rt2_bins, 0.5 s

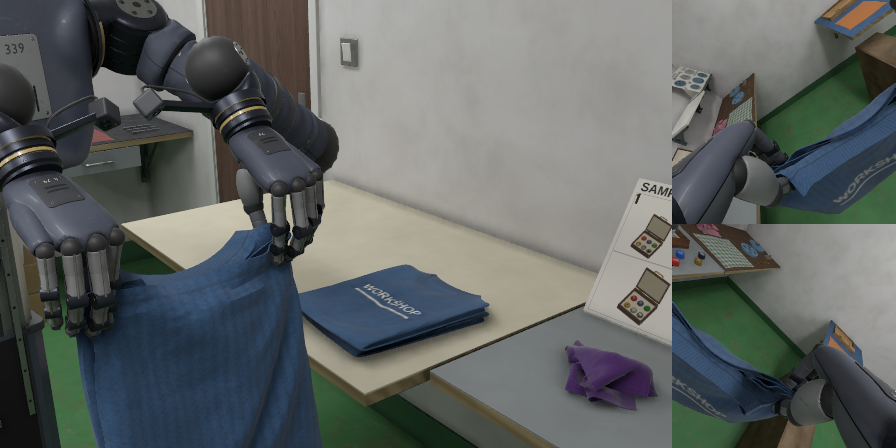R 550 -104 1195, 7 0 -100, 100 5 7, 2, tips 13 34 126, 17 51 126, 3 52 127, -13 47 121, -27 49 109. L 549 108 1197, 6 0 -100, -100 5 -6, 3, tips 17 -34 124, 19 -52 126, 4 -51 125, -13 -47 122, -28 -49 109. Base. Camera 1142 -381 1489, -68 66 -32, 70 71 -2

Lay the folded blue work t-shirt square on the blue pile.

0 128 129 128 128 128 128 255 128 128 128 128 128 128 128 128 128 128 128 128 128 128 128 128 129 128 128 128 128 255 128 128 128 128 128 128 128 128 128 128 128 128 128 128 128 134 128 147
